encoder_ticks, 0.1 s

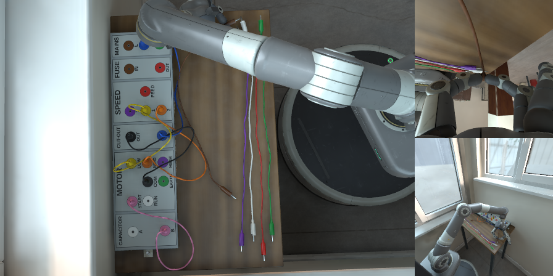R joints 17 39 -32 79 -44 113 8, 390 -384 41, -61 1 -79, -2 -100 1, 4, tips 0 -16 158, 30 116 164, 0 12 160, -30 112 166. Torso joints 506. Base. Camera 614 12 1373, -4 -11 -99, -90 43 -1
2244,2497,1687,2952,1544,3339,2136,4,0,-16,158,30,116,164,0,12,160,-30,112,166,506,0,0,2048

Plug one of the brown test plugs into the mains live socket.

2243,2491,1682,2940,1526,3366,2115,0,0,-11,155,30,108,169,0,4,156,-30,105,171,506,0,0,2048
